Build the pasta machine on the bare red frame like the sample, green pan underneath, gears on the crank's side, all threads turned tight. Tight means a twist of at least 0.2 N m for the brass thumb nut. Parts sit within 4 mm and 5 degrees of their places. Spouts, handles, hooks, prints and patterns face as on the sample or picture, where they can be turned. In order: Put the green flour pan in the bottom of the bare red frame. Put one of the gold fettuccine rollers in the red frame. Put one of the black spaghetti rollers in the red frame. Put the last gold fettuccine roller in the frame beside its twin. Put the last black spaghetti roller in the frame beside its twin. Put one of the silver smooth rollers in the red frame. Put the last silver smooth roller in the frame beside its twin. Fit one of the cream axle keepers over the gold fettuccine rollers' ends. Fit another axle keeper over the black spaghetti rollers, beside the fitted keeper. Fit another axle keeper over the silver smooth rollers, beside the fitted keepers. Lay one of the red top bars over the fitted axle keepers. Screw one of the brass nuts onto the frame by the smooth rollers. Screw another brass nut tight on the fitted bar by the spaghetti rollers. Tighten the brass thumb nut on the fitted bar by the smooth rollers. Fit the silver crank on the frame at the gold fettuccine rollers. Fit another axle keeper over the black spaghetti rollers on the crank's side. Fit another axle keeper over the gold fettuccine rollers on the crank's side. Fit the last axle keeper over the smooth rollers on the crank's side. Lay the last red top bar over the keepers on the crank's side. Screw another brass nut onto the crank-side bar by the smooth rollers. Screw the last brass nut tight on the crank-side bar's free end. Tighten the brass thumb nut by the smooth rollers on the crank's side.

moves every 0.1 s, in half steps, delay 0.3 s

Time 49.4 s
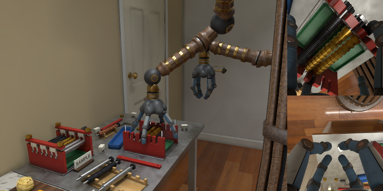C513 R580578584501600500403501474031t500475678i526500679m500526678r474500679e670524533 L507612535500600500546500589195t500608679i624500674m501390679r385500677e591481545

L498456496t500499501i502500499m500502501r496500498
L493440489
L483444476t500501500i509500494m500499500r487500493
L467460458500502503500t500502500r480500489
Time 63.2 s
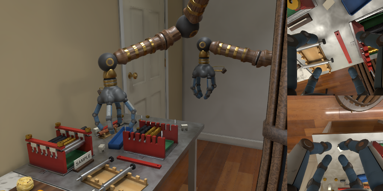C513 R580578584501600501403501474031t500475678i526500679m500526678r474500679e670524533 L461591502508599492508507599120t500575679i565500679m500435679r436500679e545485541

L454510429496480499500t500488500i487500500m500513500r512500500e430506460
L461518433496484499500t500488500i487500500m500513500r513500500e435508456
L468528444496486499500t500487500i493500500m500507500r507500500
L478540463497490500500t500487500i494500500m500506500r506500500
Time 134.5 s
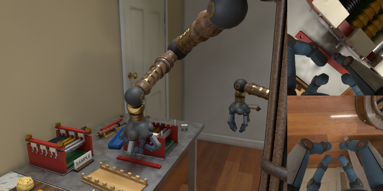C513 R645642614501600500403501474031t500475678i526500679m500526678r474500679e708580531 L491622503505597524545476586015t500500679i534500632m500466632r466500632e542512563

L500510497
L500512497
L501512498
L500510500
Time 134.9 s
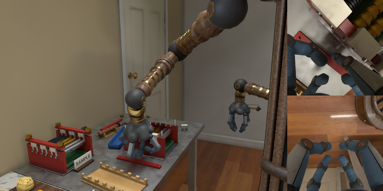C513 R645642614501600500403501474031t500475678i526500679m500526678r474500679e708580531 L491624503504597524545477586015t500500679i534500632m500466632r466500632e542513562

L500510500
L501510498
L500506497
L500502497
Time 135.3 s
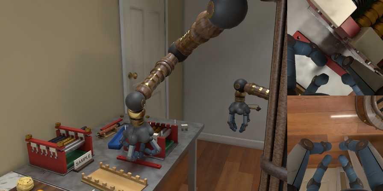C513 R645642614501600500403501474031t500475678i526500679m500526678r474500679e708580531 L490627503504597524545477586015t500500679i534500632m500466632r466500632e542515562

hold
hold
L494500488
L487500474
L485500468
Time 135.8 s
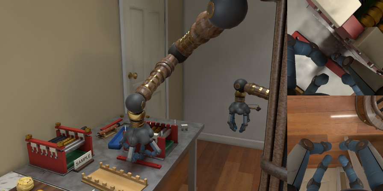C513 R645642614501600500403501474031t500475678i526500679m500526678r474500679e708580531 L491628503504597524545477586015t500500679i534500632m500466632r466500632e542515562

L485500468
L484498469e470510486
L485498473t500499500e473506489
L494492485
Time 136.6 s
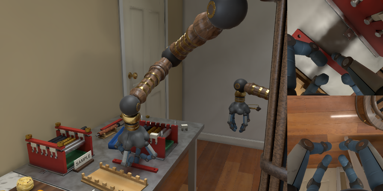C513 R645642614501600501403501474031t500475678i526500679m500526678r474500679e708580531 L486627494504597524545477586015t500500679i534500632m500466632r466500632e534519558

L500476497
L500488497
hold
hold
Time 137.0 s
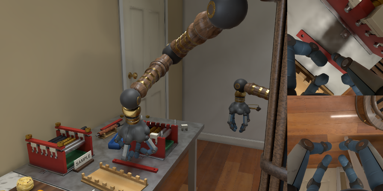C513 R645642614501600500403501474031t500475678i526500679m500526678r474500679e708580531 L486620494504597524546477586014t500500679i534500632m500466632r466500632e535515559

hold
hold
L501486498
L501472498
L498454499
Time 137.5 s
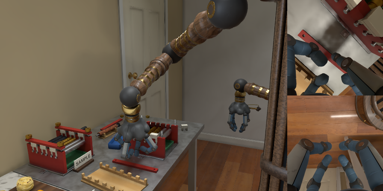C513 R645642614501600500403501474031t500475678i526500679m500526678r474500679e708580531 L486619494504597524545477586014t500500679i534500632m500466632r466500632e535515559

L498440499
L501436498
L501440498e497464510
L500454497
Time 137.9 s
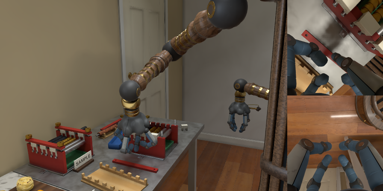C513 R645642614501600500403501474031t500475678i526500679m500526678r474500679e708580531 L486610494504597524546477586014t500500679i534500632m500466632r466500632e535511561

L500472497
L501488498
hold
hold
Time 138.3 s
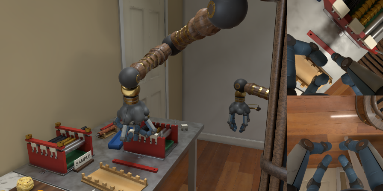C513 R645642614501600500403501474031t500475678i526500679m500526678r474500679e708580531 L486600494504597524545477586014t500500679i534500632m500466632r466500632e535505563

L500500497t500501500i500500501r500500501
Lt500517506i508500516m500496513r492500516
Lt500552513i540500540m500476537r460500540
Lt500580508i579500539m500445545r417500537
Lt500586494i592500512m500432530r405500510
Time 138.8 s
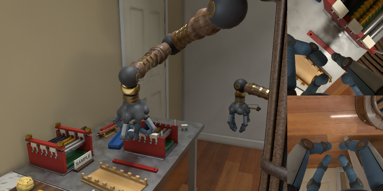C513 R645642614501600500403501474031t500475678i526500679m500526678r474500679e708580531 L486599494504597524545477586019t500504680i536500637m500465635r465500637e535505563

Lt500555489i570500487r429500486
Lt500528491i537500481m500476499r466500482
Lt500511496i515500489m500492499r488500490
Lt500506498i506500495
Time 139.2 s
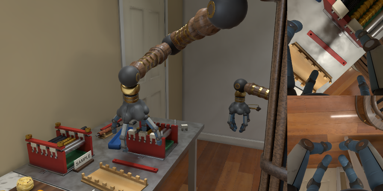C513 R645642614501600500403501474031t500475678i526500679m500526678r474500679e708580531 L486599494504597524545477586181t500599684i630500669m500398680r366500667e535505563

L500496497t500496499m500503500
L500480497t500488499m500510500
L501462498t500488499m500511499r499500500
L501440498t500491499m500510499
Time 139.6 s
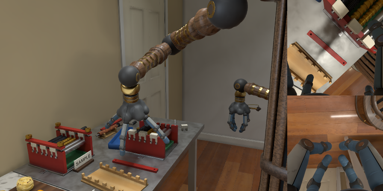C513 R645642614501600500403501474031t500475678i526500679m500526678r474500679e708580531 L486599494504597524545477586195t500608680i645500658m500391679r355500657e535505563

L501424498t500494500m500511500
L501416498t500496500m500512500
L498416499t500495500m500512500e495452506
L498420499t500494500m500512500e497450508
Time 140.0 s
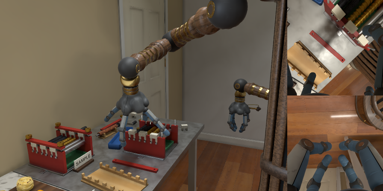C513 R645642614501600500403501474031t500475678i526500679m500526678r474500679e708580531 L486587494504597524545477586168t500594679i645500658m500406679r353500657e535499565

L498428496496500499500t500493500m500512500e507456508
L494452485479500501500t500492500m500512500e546488516
L488480480465500506500t500492500m500512500
L490514484468502505500t500492500m500512500
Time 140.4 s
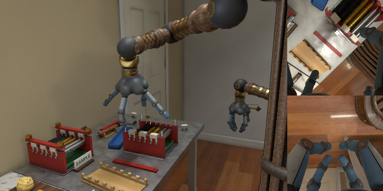C513 R645642614501600501403501474031t500475678i526500679m500526678r474500679e708580531 L486569494504597522545478586146t500586679i645500658m500421679r354500657e535488566

L493540489479502504500t500492500m500512500
L496554492490500503500t500492500m500512500
L498554493t500492500m500512500
L500552497t500489500m500512500
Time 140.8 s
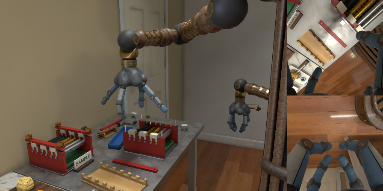C513 R645642614501600500403501474031t500475678i526500679m500526678r474500679e708580531 L484571490501600501546498589121t500576679i645500658m500435679r354500657e549496569

L500552497t500488500m500512500
L501552498t500488500m500512495
L501554498t500488500m500512490
L500552497t500488500m500511487
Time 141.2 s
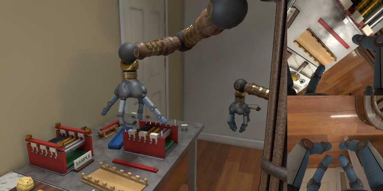C513 R645642614501600501403501474031t500475678i526500679m500526678r474500679e708580531 L483583490500600500546500589094t500563679i645500658m500450679r354500657e551503567

L500552497t500488497m500512489e502520494
L501552498t500488492m500511494
L500552497t500489489m500504497
L500552497t500489488m500503499
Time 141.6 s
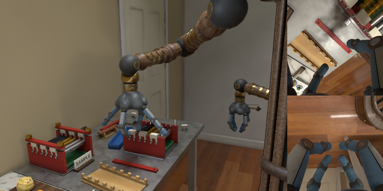C513 R645642614501600500403501474031t500475678i526500679m500526678r474500679e708580531 L483595490500600500546500589063t500548678i645500658m500465666r354500657e552509566

L500552497t500488492m500503500
L501552498m500503500
L501552498t500498501m500503498
L500552497t500500499i496500504m500510494r503500503
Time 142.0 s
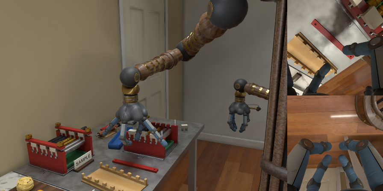C513 R645642614501600500403501474031t500475678i526500679m500526678r474500679e708580531 L483607490500600500546500589041t500532664i645500658m500471663r354500657e552515564

L501552498t500503499i501500500m500500501r500501500
L500544497t500500499m500498502
L500534497t500497499m500498502r499500499
L500518497t500496500m500498501
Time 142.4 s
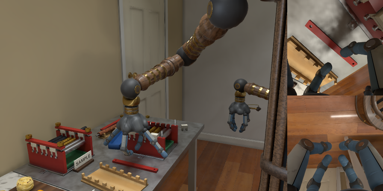C513 R645642614501600500403501474031t500475678i526500679m500526678r474500679e708580531 L484619490500600500546500589032t500530663i645500659m500478660r355500659e553521561

hold
Li502500498
Lm500499500
L501502498
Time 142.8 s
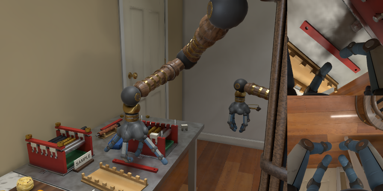C513 R645642614501600500403501474031t500475678i526500679m500526678r474500679e708580531 L483624490500600500546500589033t500527663i644500659m500474663r354500658e553523560

L501512498
L500522500
L500530500
L500534497
L501528496
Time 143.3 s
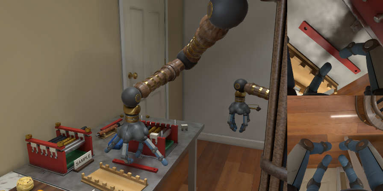C513 R645642614501600500403501474031t500475678i526500679m500526678r474500679e708580531 L484626490500600500546500589034t500527663i644500659m500473663r354500658e553524560

L501518498
hold
hold
hold
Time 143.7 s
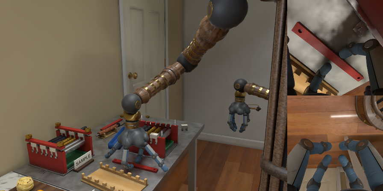C513 R645642614501600500403501474031t500475678i526500679m500526678r474500679e708580531 L484632490500600500546500589034t500527663i644500659m500473663r354500658e553527558

L498500499t500494500i502500498m500506500
Lt500489500m500511500
Lt500488500m500512500
Lt500498498i502500498m500504497r501500501
Lt500497496i499500501m500507494r504500504
